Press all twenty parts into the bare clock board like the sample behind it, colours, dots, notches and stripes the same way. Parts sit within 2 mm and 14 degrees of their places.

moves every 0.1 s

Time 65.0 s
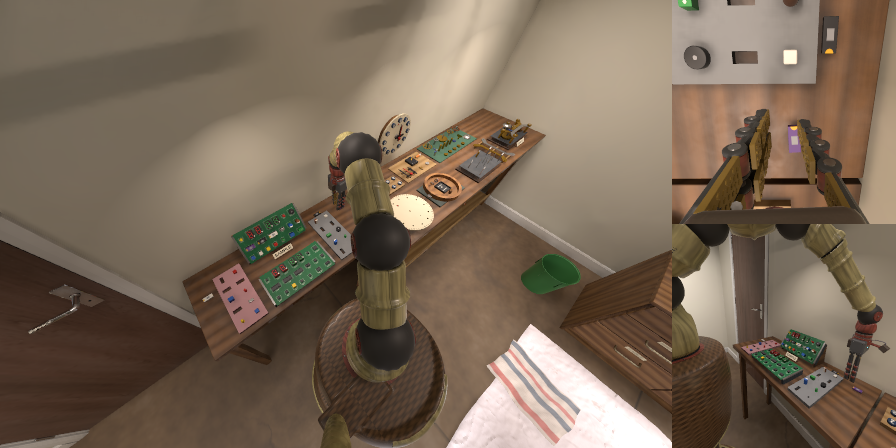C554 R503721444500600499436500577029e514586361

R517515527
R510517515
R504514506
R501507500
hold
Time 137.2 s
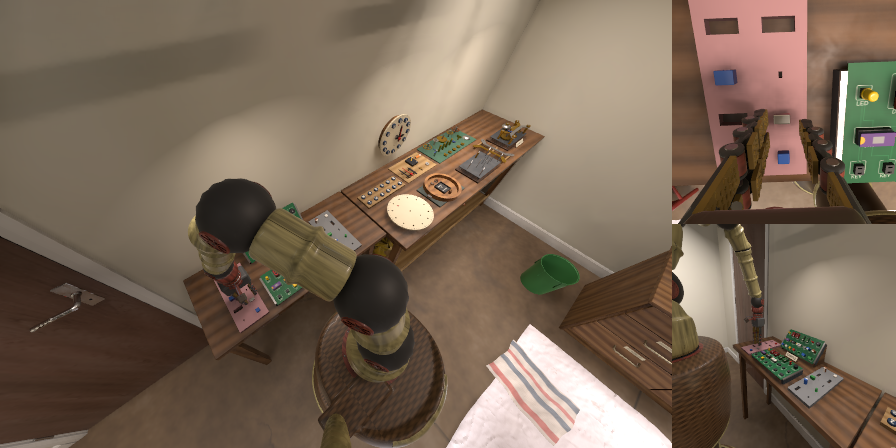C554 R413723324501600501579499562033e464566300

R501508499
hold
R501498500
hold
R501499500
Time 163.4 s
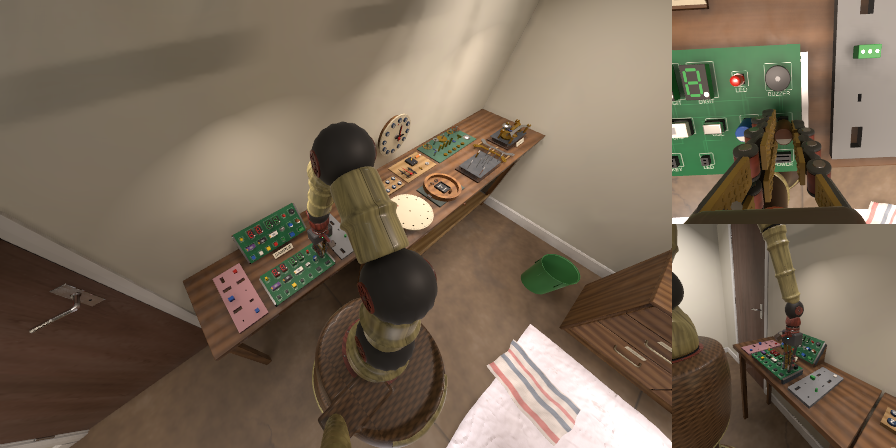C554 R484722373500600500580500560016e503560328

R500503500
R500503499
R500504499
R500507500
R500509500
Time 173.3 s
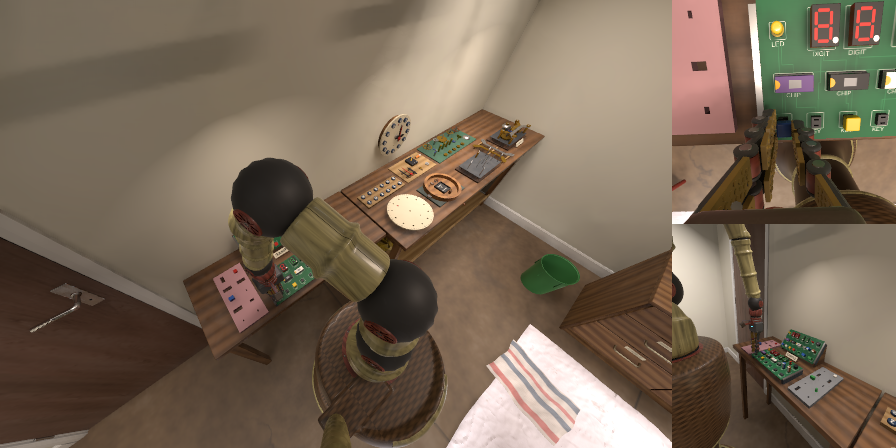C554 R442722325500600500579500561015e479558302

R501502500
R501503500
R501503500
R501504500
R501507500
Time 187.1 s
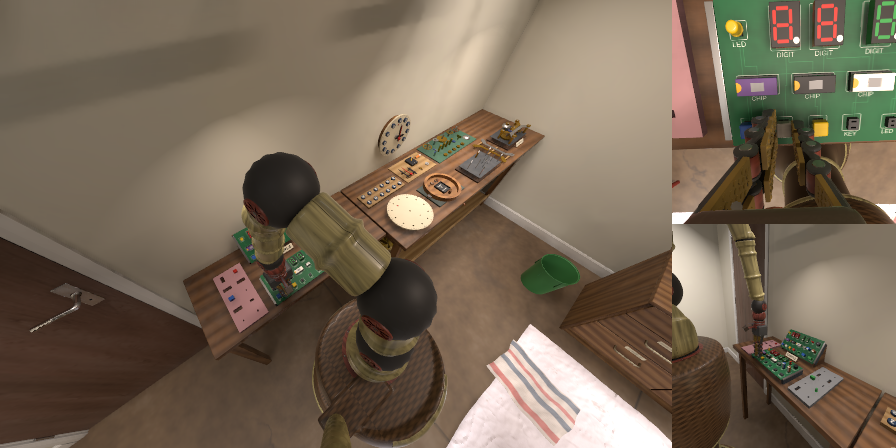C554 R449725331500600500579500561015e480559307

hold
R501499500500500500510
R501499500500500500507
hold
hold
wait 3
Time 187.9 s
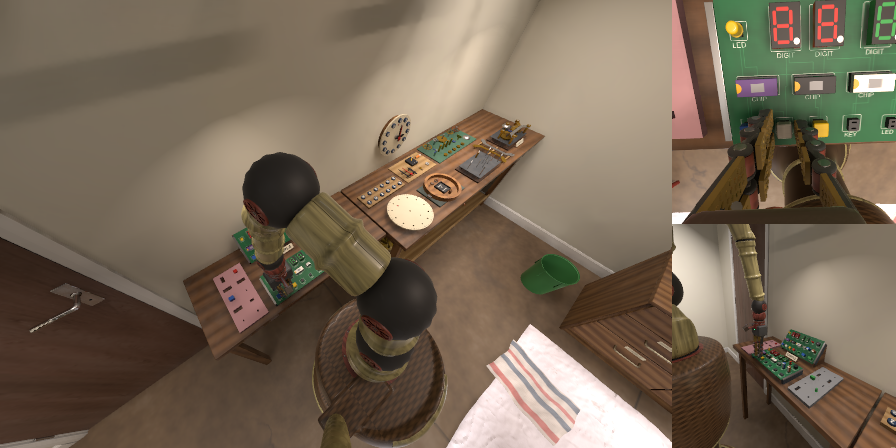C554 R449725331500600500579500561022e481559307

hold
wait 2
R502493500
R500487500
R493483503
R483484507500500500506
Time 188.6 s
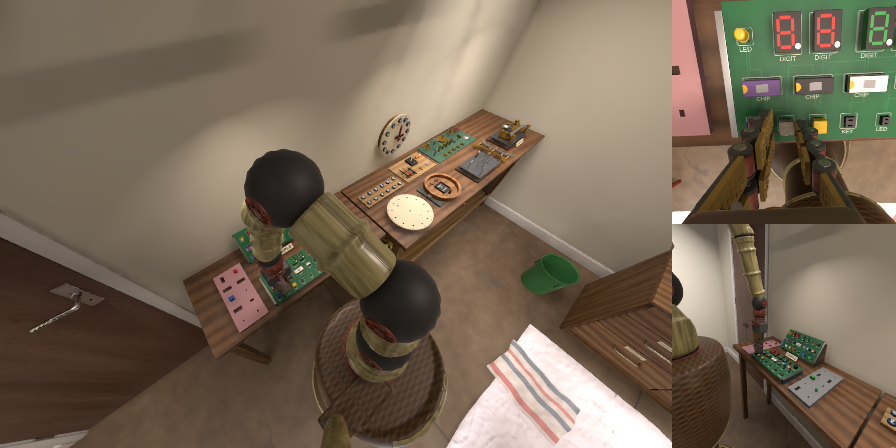C554 R447720332500600500579500561022e482557305

R469487512
R459492516
R454496518
R453498519500500501500
R454498518
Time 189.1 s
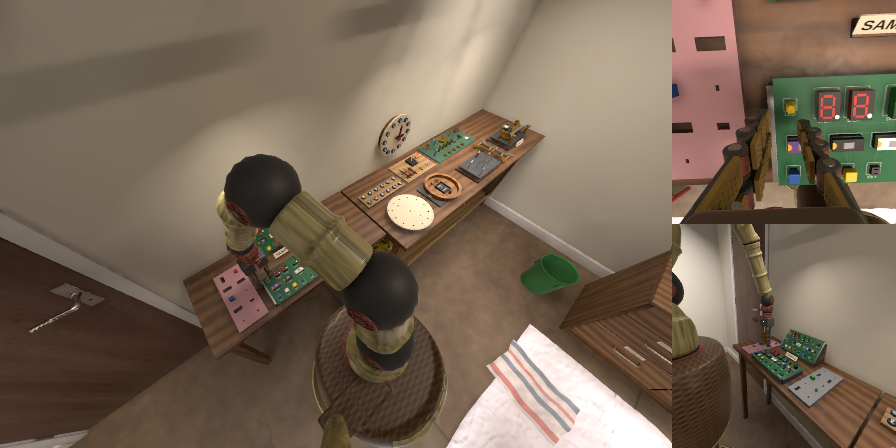C554 R425718341501600500579500561028e474561308

R454497518
R454498518
R453498518
R453500518
R455502518
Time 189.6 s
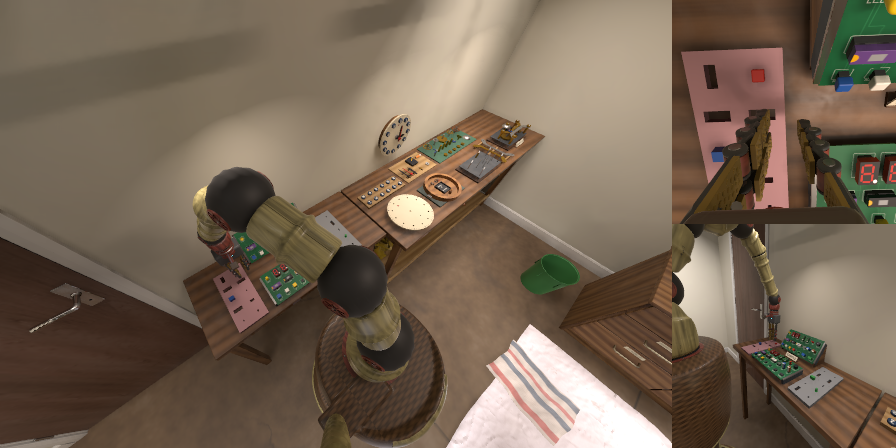C554 R402718350501600500579500561028e461571312

R462508515
R471512512
R484514507
R493512503
R499507500
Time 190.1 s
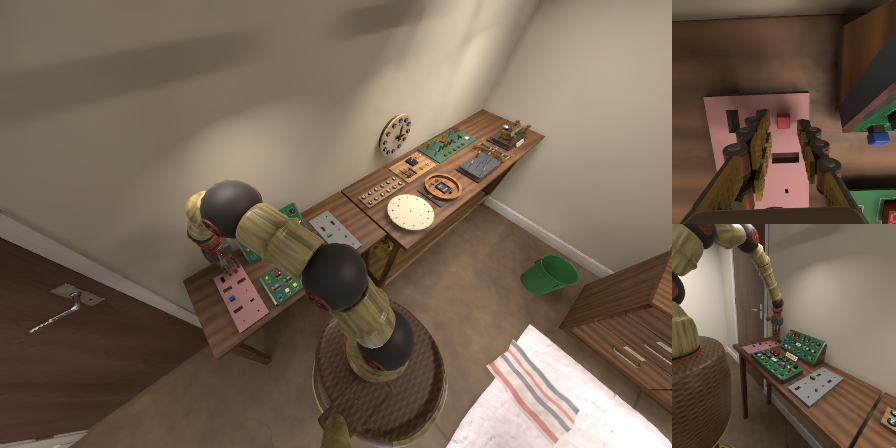C554 R389725355500600500579500561028e453581316

hold
hold
hold
hold
R502501500
R502504499
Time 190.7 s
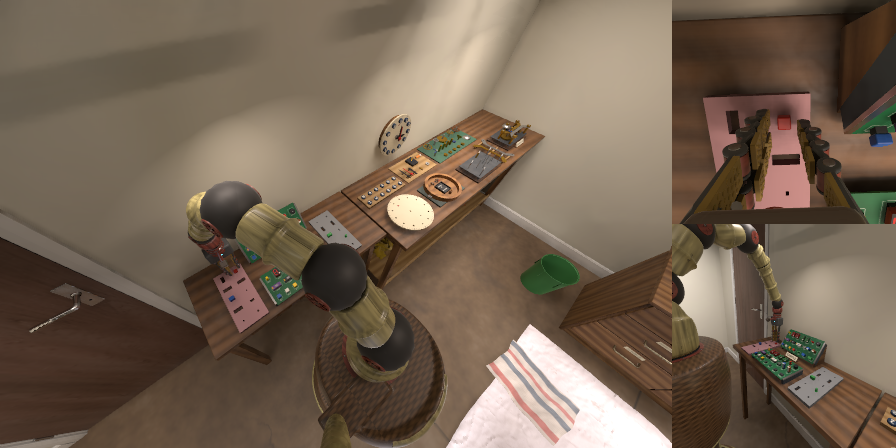C554 R388726355500600500579500561028e452582316

R502507499
R501508499
R501507500
R501505500
hold
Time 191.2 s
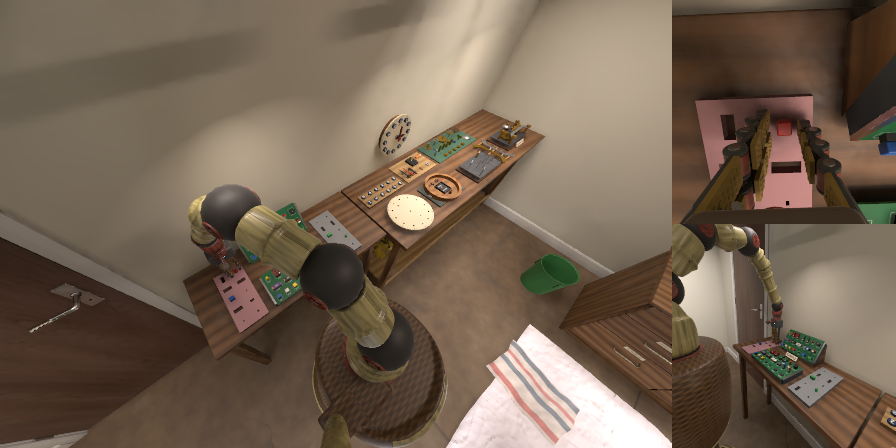C554 R389730355500600500579500561028e451585317

R502500500
R501499500500499500480
hold
hold
hold
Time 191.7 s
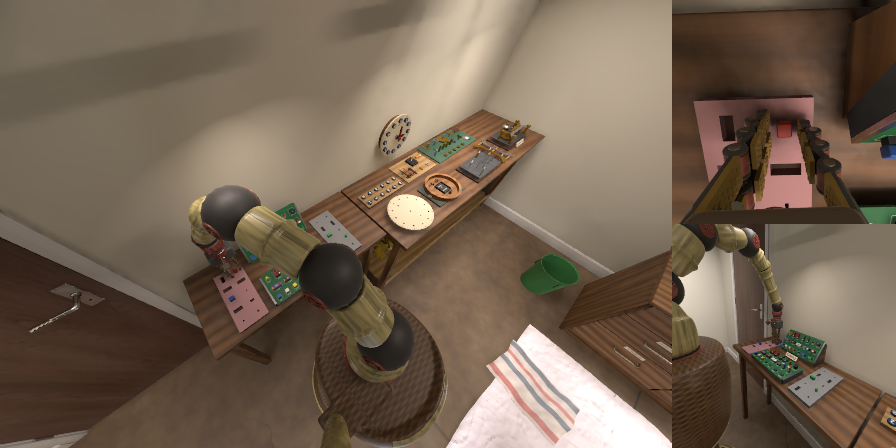C554 R388731355500600500578500562028e451585317

hold
hold
hold
hold
hold
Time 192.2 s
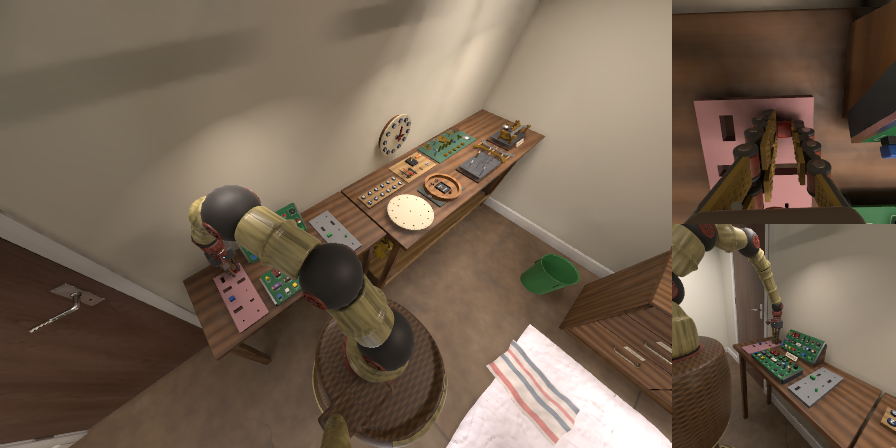C554 R388731355500600500578500562015e451585317

hold
hold
hold
R502493500
R502487499
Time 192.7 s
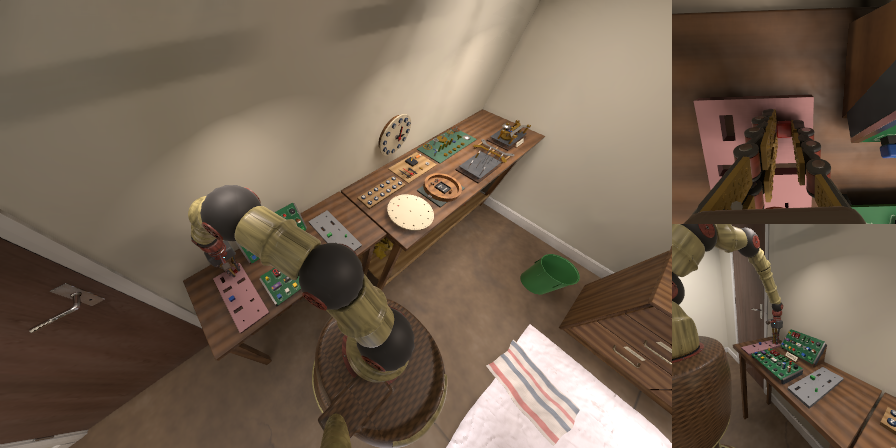C554 R389731355500600500578500562015e451585317

R505478499
R511473498
R522471497
R535476495
R546484493
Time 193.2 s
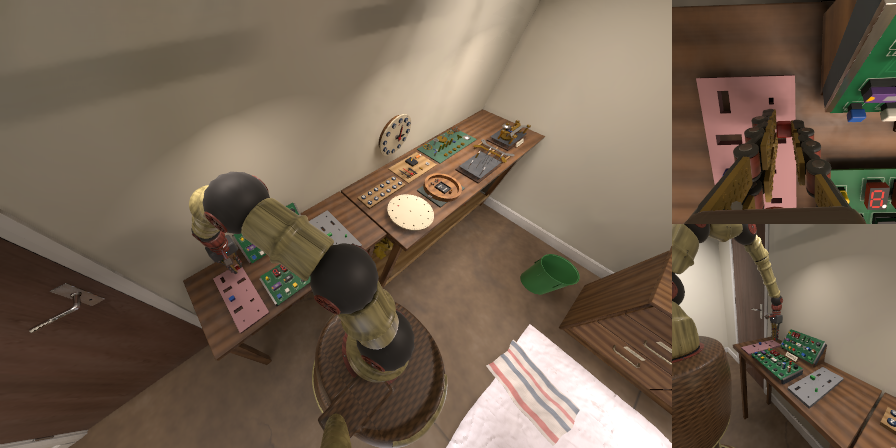C554 R397718354499600500578500562015e459573314

R553492492500501499500
R555497492
R555498492
R555499491
R555499491
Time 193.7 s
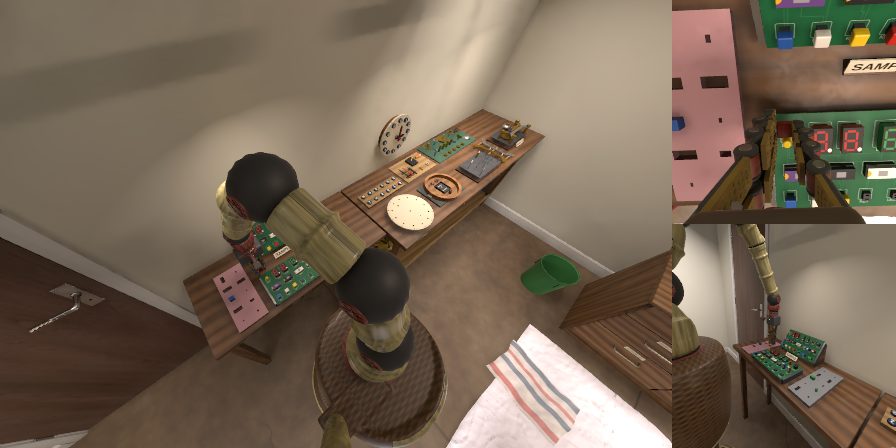C554 R424717349499600500579500561015e474562312

R556499491
R555498492
R555499492
R554501492
R549504493
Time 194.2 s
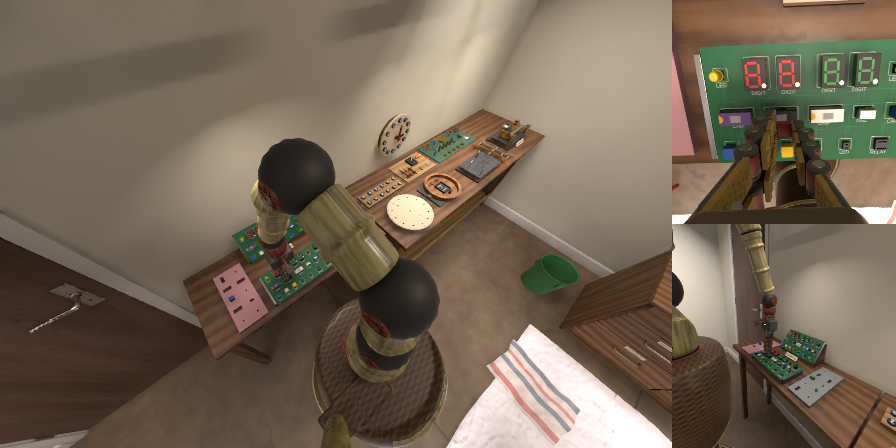C554 R452717344499600500579500561015e487556310

R541507494
R526510496
R513511498
R505508499
hold
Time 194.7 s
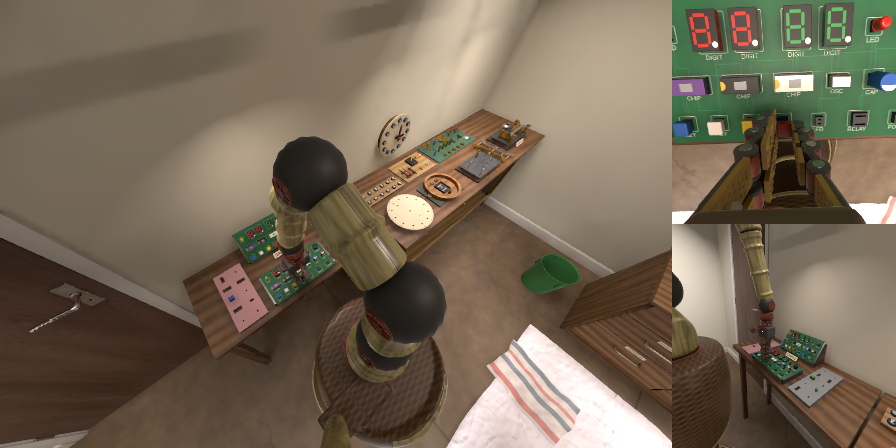C554 R464722342500600500579500562015e490557312

hold
hold
hold
R501500500
R501502500
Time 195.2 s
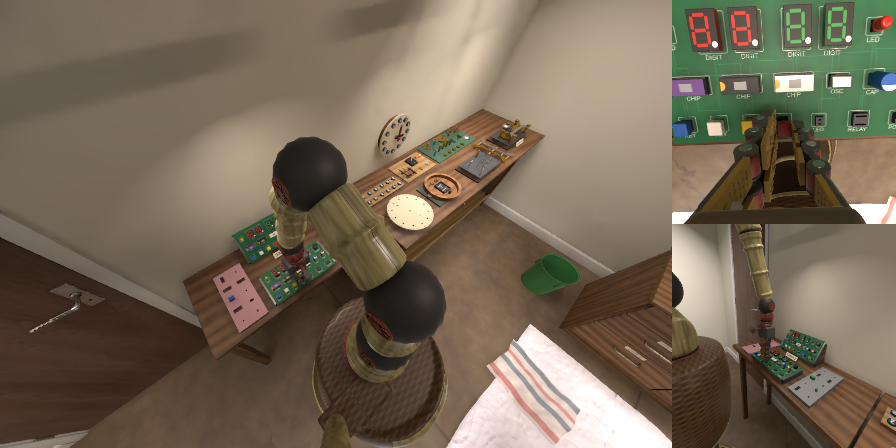C554 R464723342500600500579500561015e490557312

R501503500
R501503500
R501505500
R501507500
R501509500
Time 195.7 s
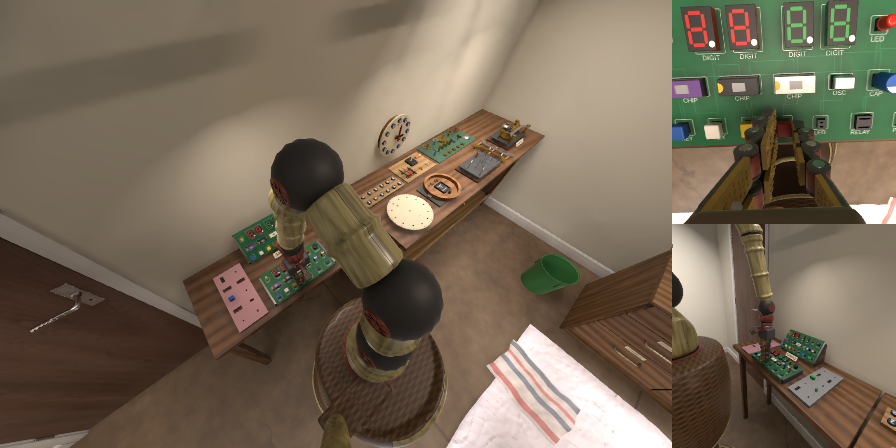C554 R464725343500600500579500561015e489558314

R501511500
hold
hold
R502505500
R502502500
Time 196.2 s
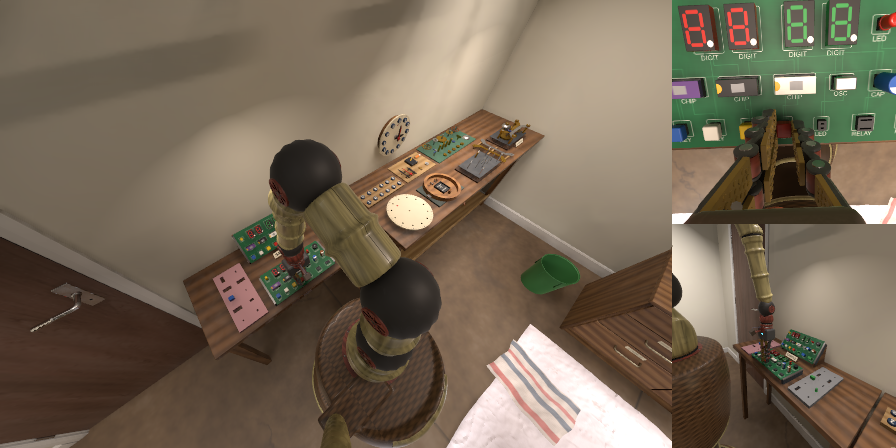C554 R463725343500600500579500561015e488559315

R502500500
R501499500
hold
hold
R501499500500500501510
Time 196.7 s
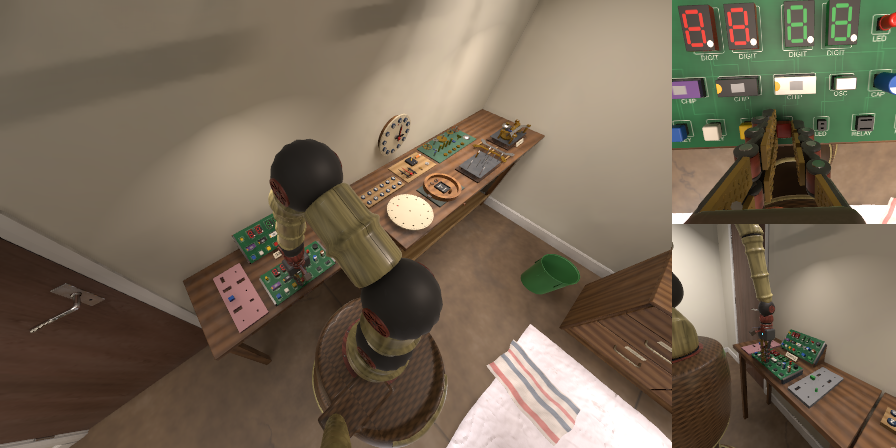C554 R464725342500600500579500561015e489559314

R501499500500500501507
R501499500500500500500
hold
hold
hold
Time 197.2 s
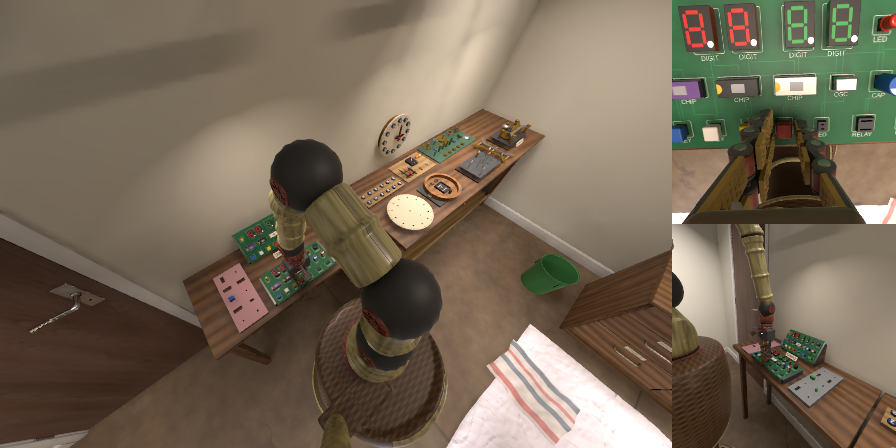C554 R464725342500600500579500562022e489559314

hold
hold
R502493500
R502487501
R506481506
R512479512500500500503
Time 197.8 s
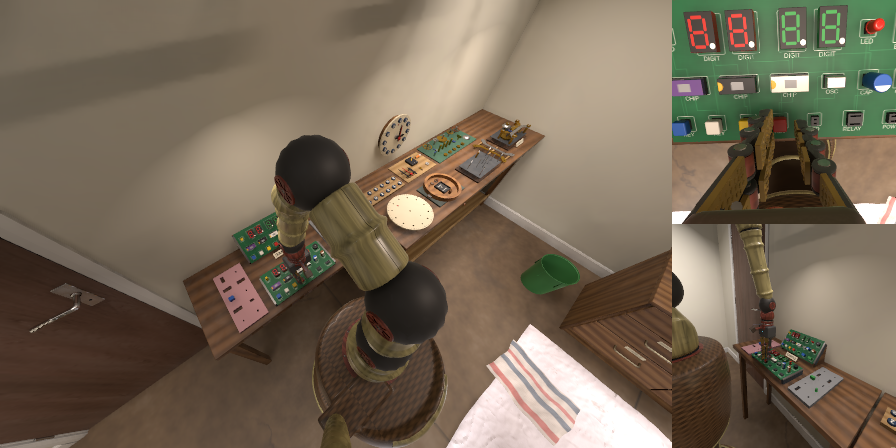C554 R466720344500600500579500562022e492556312

R520482525
R528488535
R532494541
R533497542
R534499541
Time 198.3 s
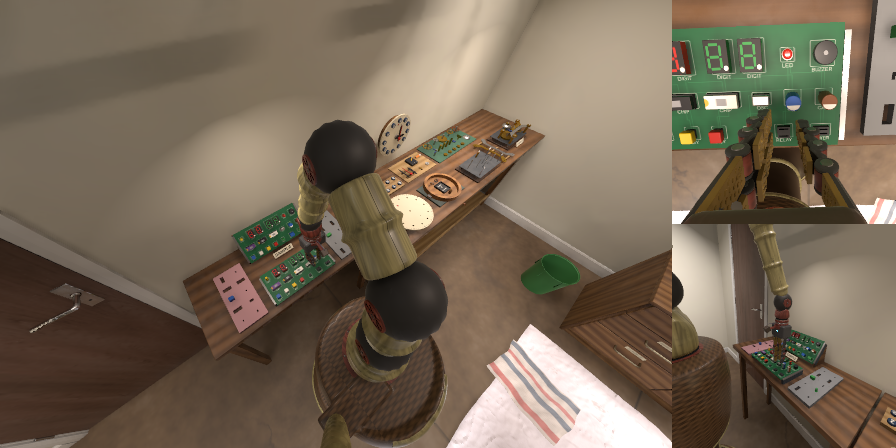C554 R479716362499600500579501562025e501554318

R534499541
R534499541
R533499541
R533499541
R533499541
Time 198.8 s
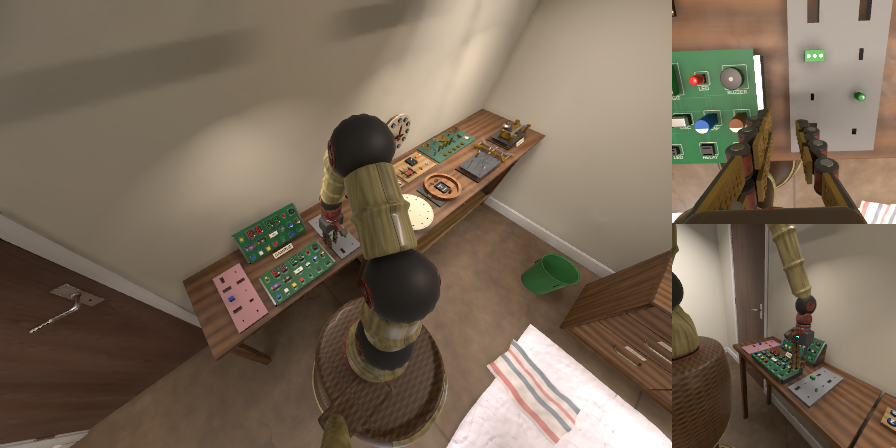C554 R497716384499600499579501562025e510558329

R533501541
R531504539
R526510533
R520515526
R512516515
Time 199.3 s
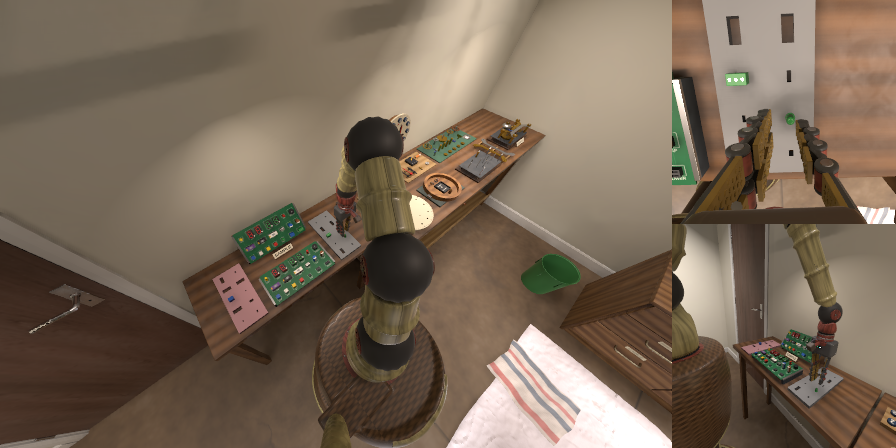C554 R510721401499600499579501561025e517565340

R505514506
R501508500
hold
hold
hold
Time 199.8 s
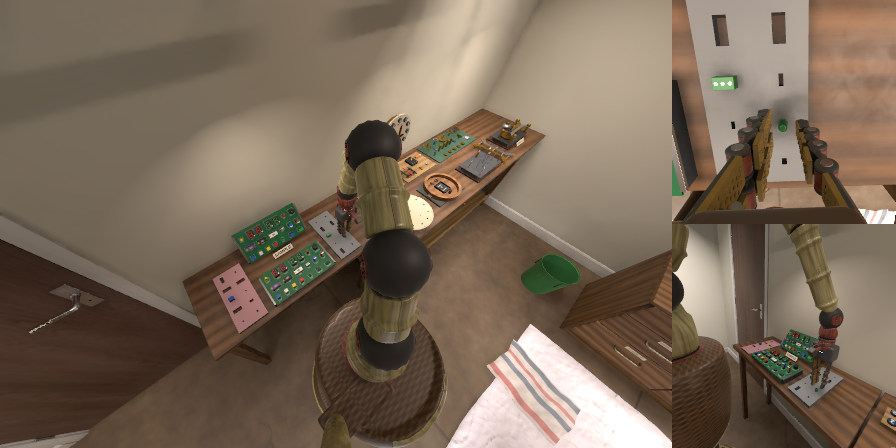C554 R511724402500600500579500562025e518569344

hold
R499499498
hold
R499498498
hold
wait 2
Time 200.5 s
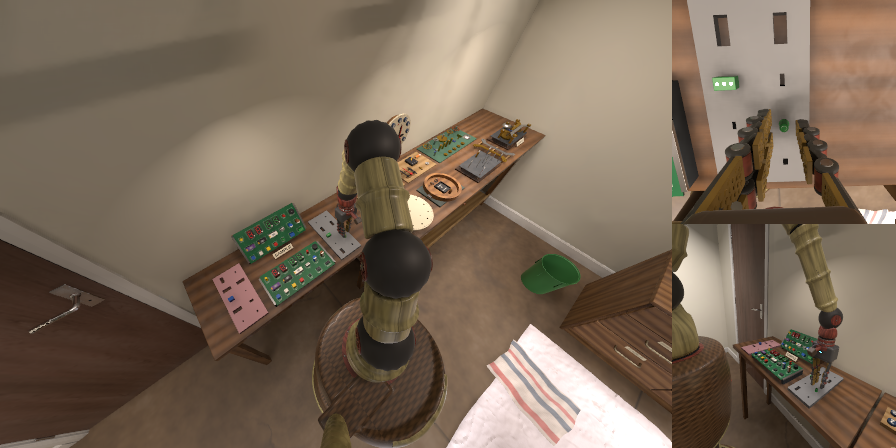C554 R511725402500600500579500562025e518569343

R500502498
R500505498
R500509498
R500510499
R500509499
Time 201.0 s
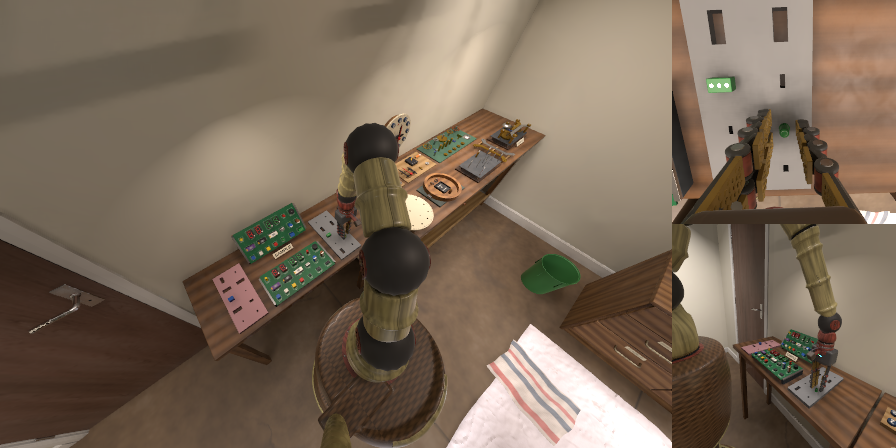C554 R511729402500600500579500562025e517571345

R500506499
R500503498
R500501498
hold
R499498499500500500475
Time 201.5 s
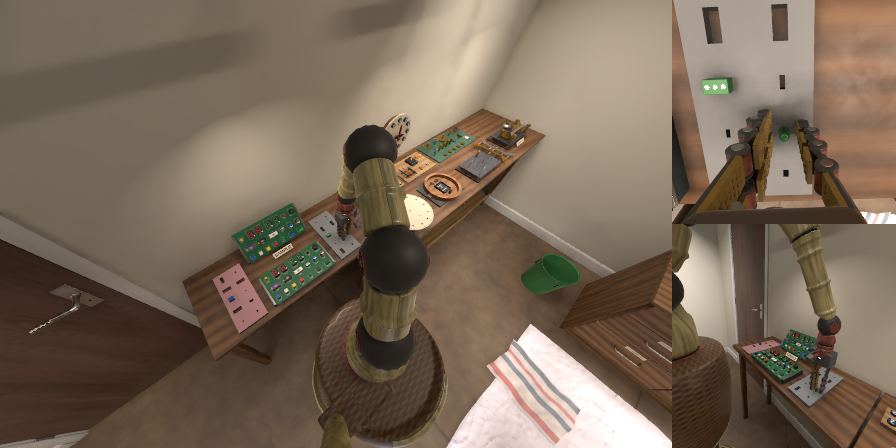C554 R511731402500600500579500562025e517573347

hold
R500498499
hold
hold
hold
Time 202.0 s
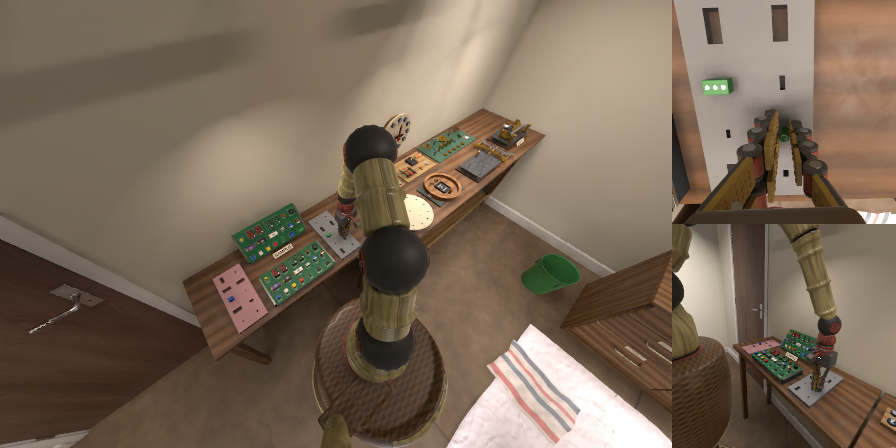C554 R511731402500600500579500562011e517573347

hold
hold
hold
hold
hold
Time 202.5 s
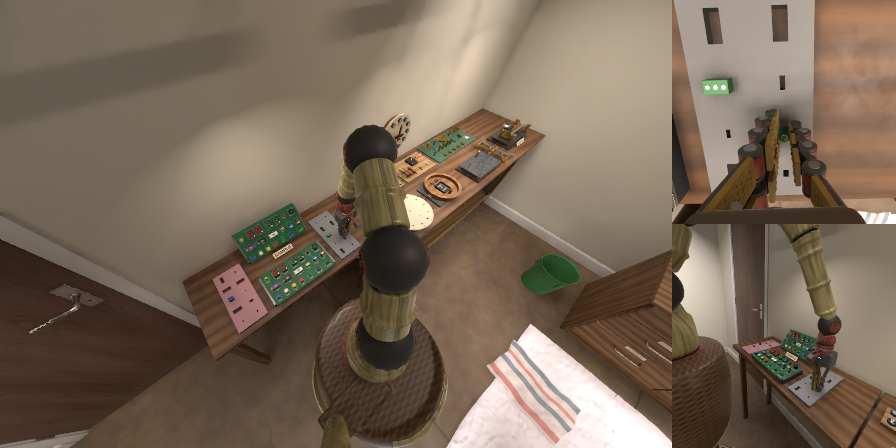C554 R511731402500600500579500562009e517573347

hold
R500494499
R499487498
R498478496
R495472492
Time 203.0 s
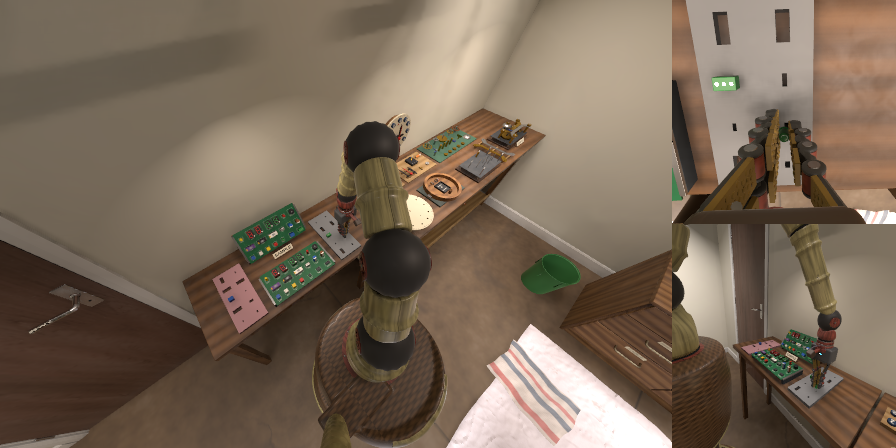C554 R510725401500600500579500562009e517570344

R489469484
R481473474
R474480464
R469488457
R466494454
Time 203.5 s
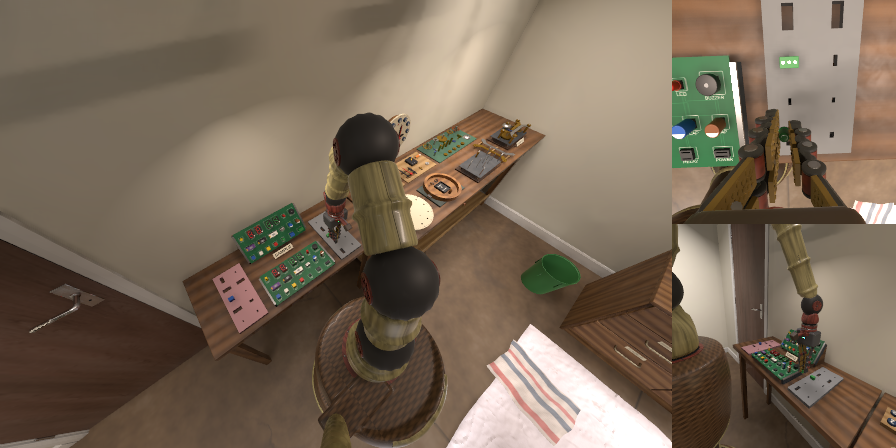C554 R498715385500600501579499562009e512558331

R466498454
R466499454
R466499453
R466500453
R466502454
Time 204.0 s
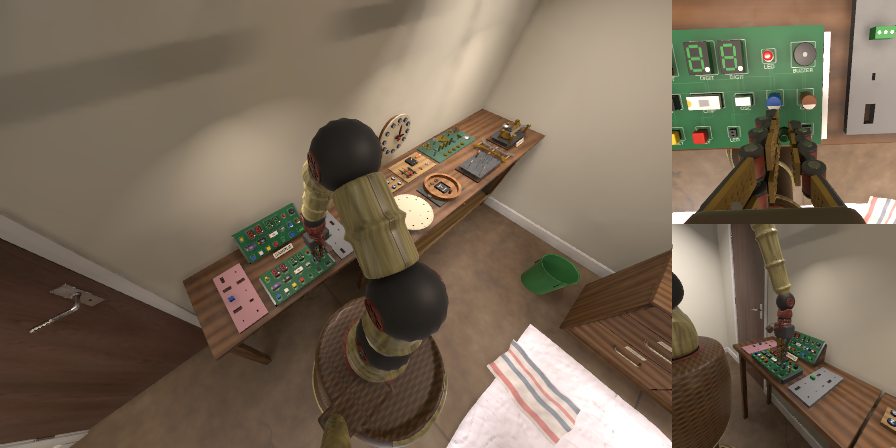C554 R480715362501600501579499562009e503554318

R470507459
R475512466
R485516479
R494516490
R499510498
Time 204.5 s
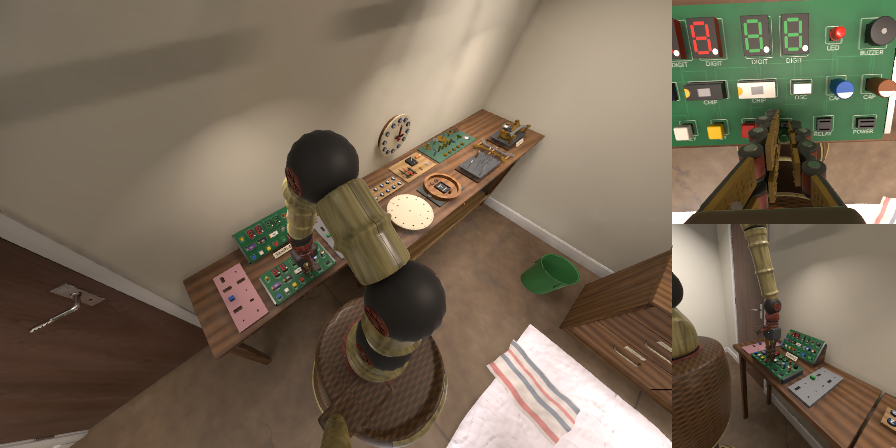C554 R471722350500600500579500562009e495556316

hold
R501498500
hold
hold
hold
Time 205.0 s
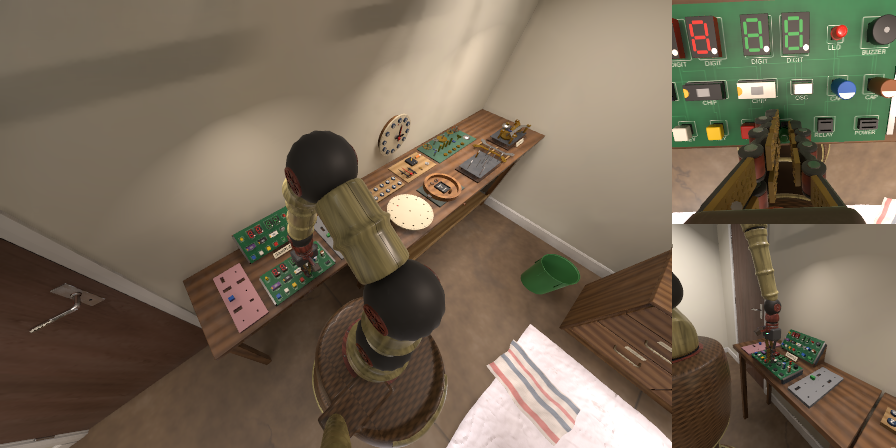C554 R471722350500600500579500562009e495557316

R501499501
R502499501
hold
hold
hold
R501500499
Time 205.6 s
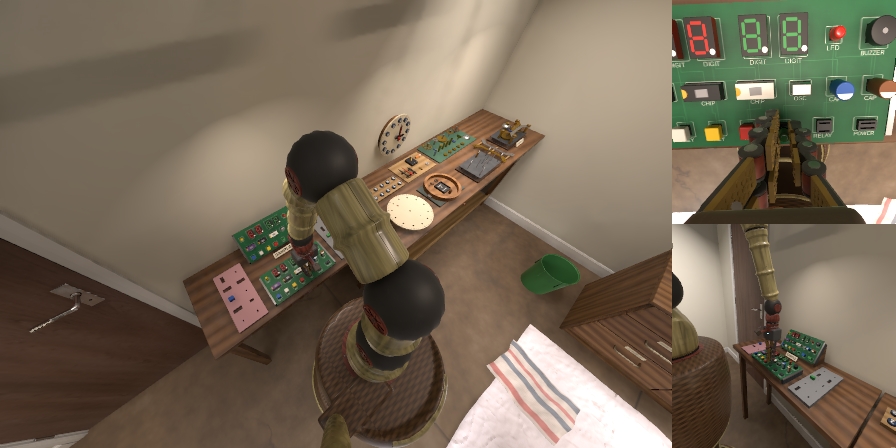C554 R471722350500600500579500562009e495557316

R501502499
R501503500
R501503500
R501505500
R501507500
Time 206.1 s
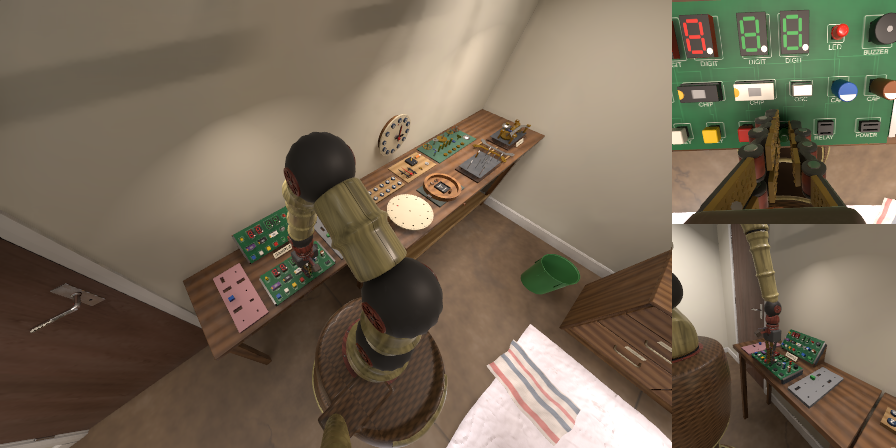C554 R471724350500600500579500562009e494558318

R501510500
R501512500
R501511500
R501508500
R501505500
R501502500
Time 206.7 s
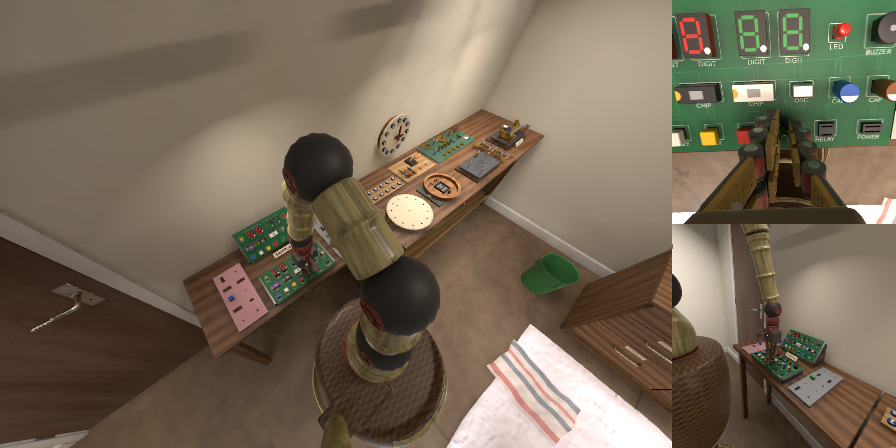C554 R470725351500600500579500562009e492560320

R501500500
hold
R501499500
hold
hold
R501499500500500500510
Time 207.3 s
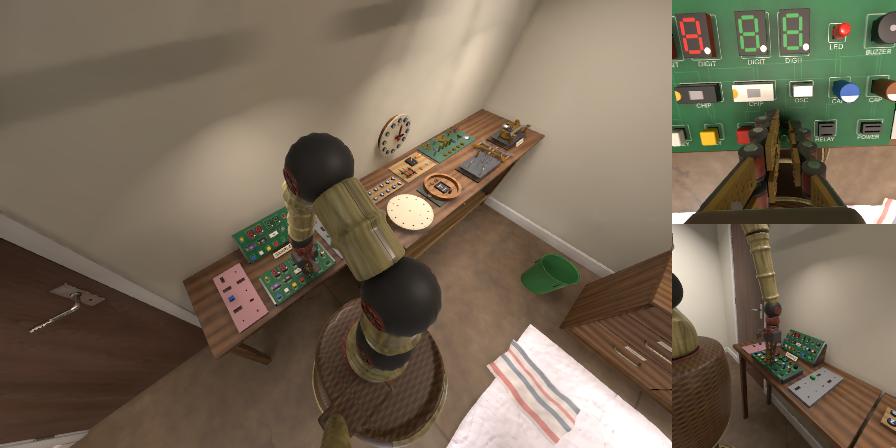C554 R471725350500600500579500562009e493559318

hold
hold
hold
hold
hold
hold
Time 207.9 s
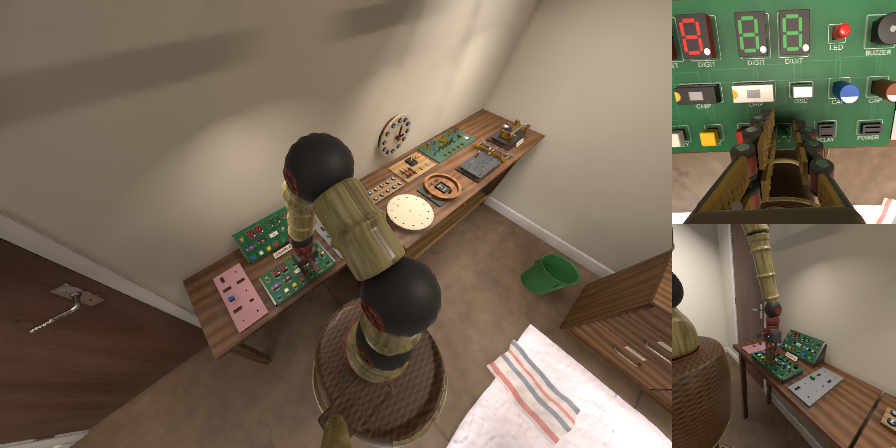C554 R471725350500600500579500562019e493559318

hold
hold
R501491499
R500483499
R493474497
R484471494501500501514
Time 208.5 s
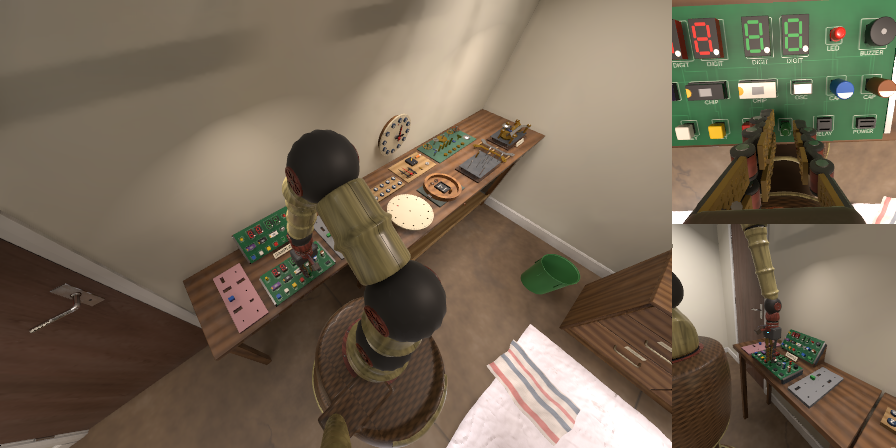C554 R470719349500600500579500562019e495555314

R468476489
R455484485
R446492483499500500500
R445497482
R445499481
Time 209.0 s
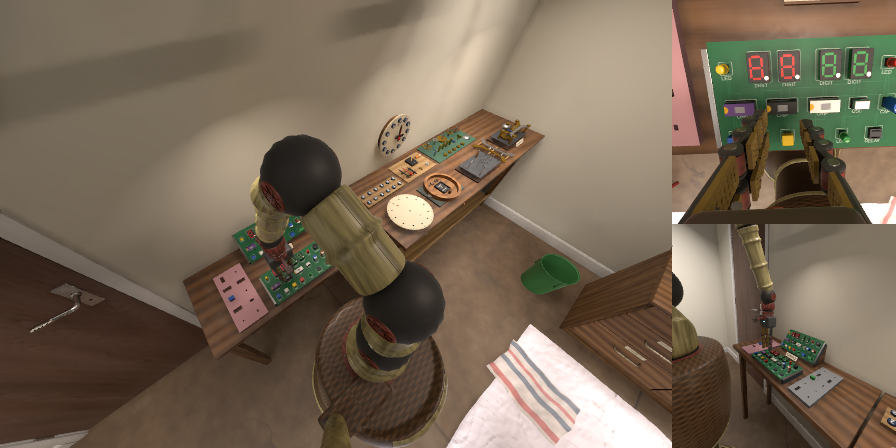C554 R447712342500600501579499561033e487553307

R447499481
R447499481
R446499481
R445499482
R446499482
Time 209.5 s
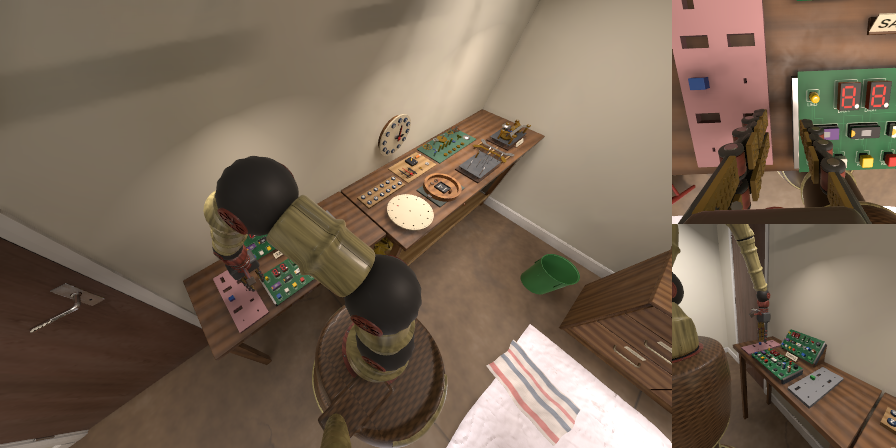C554 R418712333501600501579499562033e472558302

R447502482
R449507482
R458516486
R469523490
R484523494
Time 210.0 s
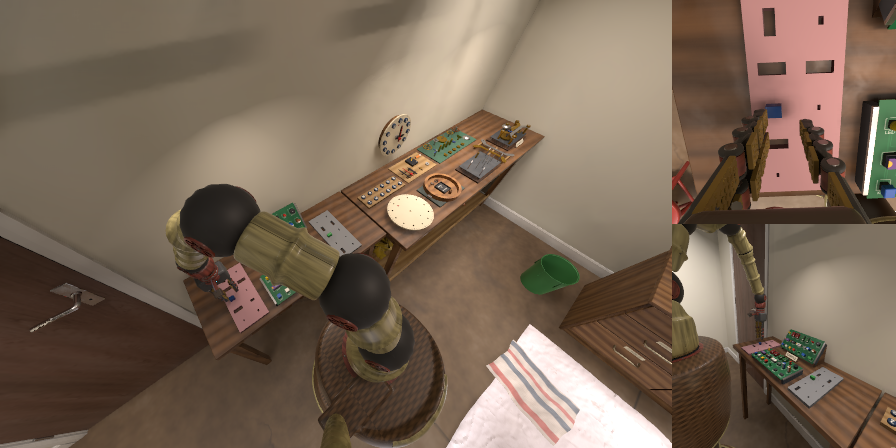C554 R396717326501600500579499562033e457569300

R494518497
R500510500
hold
hold
hold
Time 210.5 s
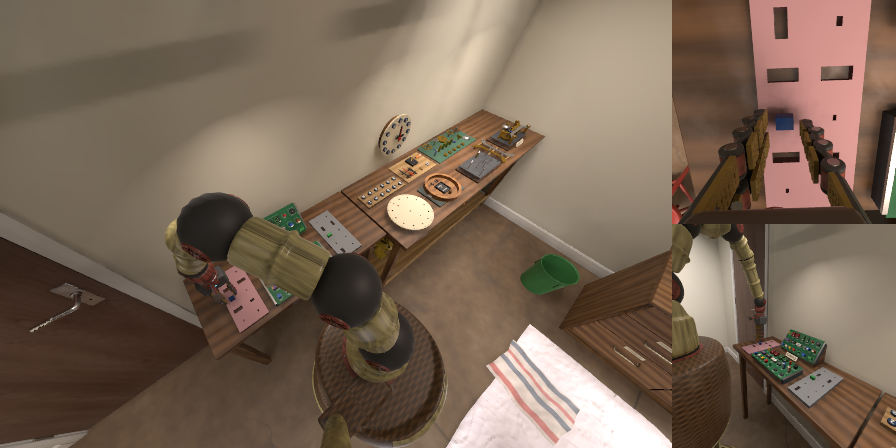C554 R393724325500600500579500562033e454573300

hold
hold
R502498500
hold
hold
R502498499
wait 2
R502502500
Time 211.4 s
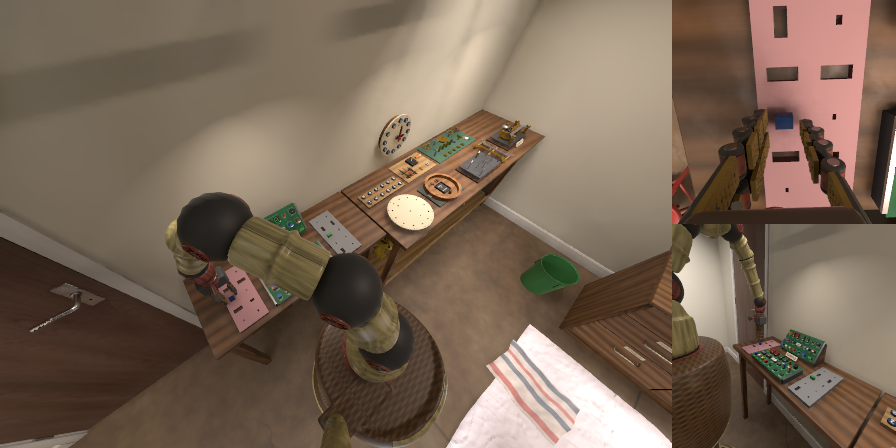C554 R393724325500600500579500562033e454572300

R502506500
R502509500
R501510500
R501508500
R501506500
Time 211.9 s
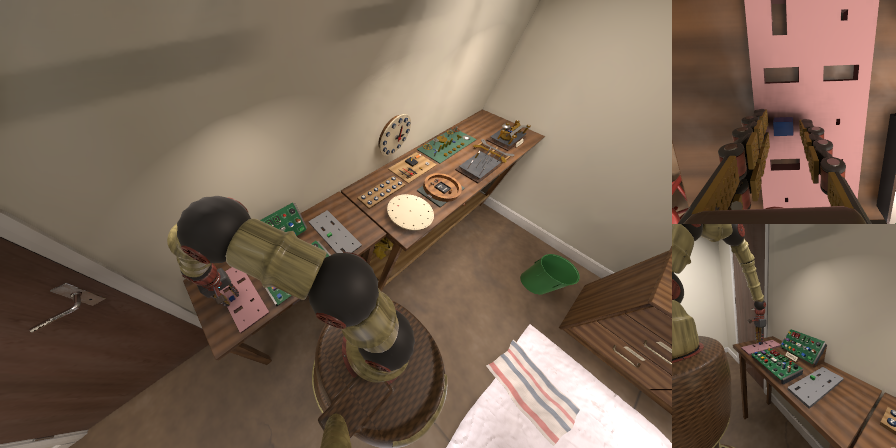C554 R393729325500600500579500562033e452576301

R501503499
R502501499
R501499500
hold
R501498500500500500479
hold
